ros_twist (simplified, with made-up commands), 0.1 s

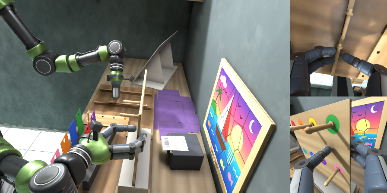R 636 -394 228, 91 41 0, 41 -91 0, 31, tips 0 -25 145, 12 24 147, -12 23 146. L 594 71 53, -1 0 -100, -5 -100 0, 13, tips 0 16 129, 12 -14 131, -12 -14 130. Base. Camera 565 -845 614, 16 85 -50, 99 -13 9

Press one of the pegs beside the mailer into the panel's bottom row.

right_twist: {linear: {x: 0.000, y: 0.000, z: 0.000}, angular: {x: 0.00, y: 0.00, z: 0.00}}
right_gripper: {position: 0.030}
right_thumb: {thumb_x: 0.000, thumb_y: 0.000, thumb_z: 0.000}
right_index: {index_x: 0.000, index_y: 0.000, index_z: 0.000}
right_middle: {middle_x: 0.000, middle_y: 0.000, middle_z: 0.000}
left_twist: {linear: {x: 0.037, y: -0.010, z: 0.047}, angular: {x: 0.00, y: 0.00, z: 0.00}}
left_gripper: {position: 0.013}
left_thumb: {thumb_x: 0.000, thumb_y: 0.000, thumb_z: 0.000}
left_index: {index_x: 0.000, index_y: 0.000, index_z: 0.000}
left_middle: {middle_x: 0.000, middle_y: 0.000, middle_z: 0.000}
cmd_vel: {linear: {x: 0.000, y: 0.000}, angular: {z: 0.00}}
